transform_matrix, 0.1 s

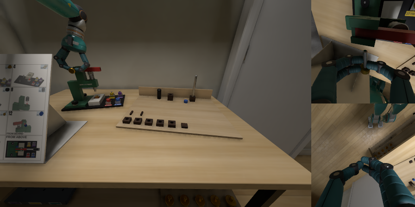R 332 -272 336, 0 1 -100, 0 100 1, 0, tips 0 -7 145, 12 3 146, -12 3 146. L 342 646 193, -36 -4 -93, 72 -65 -25, 6, tips 0 14 129, 12 -6 130, -12 -12 130. Base. Head 37 26. Camera 181 55 268, 72 54 -44, 60 -80 0
right matrix: -1.000 -0.003 0.000 0.332 -0.003 1.000 0.006 -0.272 0.000 0.006 -1.000 0.336; gripper: 0.000; thumb: 0.000 -0.007 0.145; index: 0.012 0.003 0.146; middle: -0.012 0.003 0.146
left matrix: 0.595 0.717 -0.363 0.342 0.759 -0.649 -0.038 0.646 -0.263 -0.253 -0.931 0.193; gripper: 0.006; thumb: 0.000 0.014 0.129; index: 0.012 -0.006 0.130; middle: -0.012 -0.012 0.130
base: 0.000 0.000 0.000
head: 0.644 0.454

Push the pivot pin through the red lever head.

right matrix: -1.000 -0.003 0.001 0.332 -0.003 1.000 0.006 -0.272 -0.001 0.006 -1.000 0.336; thumb: 0.000 -0.006 0.145; index: 0.012 0.002 0.146; middle: -0.012 0.002 0.146
left matrix: 0.593 0.715 -0.369 0.341 0.761 -0.648 -0.034 0.647 -0.263 -0.261 -0.929 0.185; gripper: 0.000; thumb: 0.000 0.006 0.125; index: 0.012 0.001 0.126; middle: -0.012 -0.003 0.125
